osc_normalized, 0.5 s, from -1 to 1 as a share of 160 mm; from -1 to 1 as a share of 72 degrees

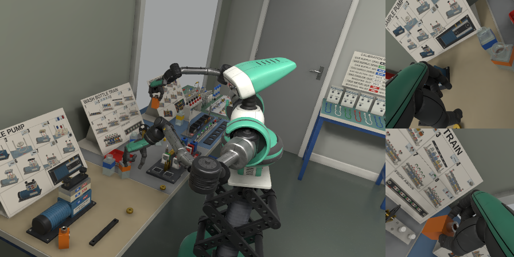R 536 -334 244, -4 -24 -97, 98 -19 1, 17, tips 15 25 124, 15 68 125, 7 45 62, -10 42 56, -22 42 51. L 479 242 151, -2 14 -99, -99 -10 1, 26, tips 15 -19 124, 15 -75 125, 6 -44 74, -10 -40 66, -21 -39 60. Base. Camera 192 1348 882, 6 -91 -42, -98 -14 17

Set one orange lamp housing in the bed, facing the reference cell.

[-0.366, 0.738, 0.006, 0.004, -0.001, -0.018, 0.98, 0.000, 0.000, 0.000, 0.000, 0.000, 0.000, 0.000, 0.000, 0.000, 0.000, 0.000, 0.000, 0.000, 0.000, 0.000, 0.249, 0.809, -0.030, 0.037, 0.006, 0.086, 0.46, 0.000, 0.000, 0.000, 0.000, 0.000, 0.000, 0.000, 0.000, 0.000, 0.000, 0.000, 0.000, 0.000, 0.000, 0.000, 0.000, 0.000, 0.000]
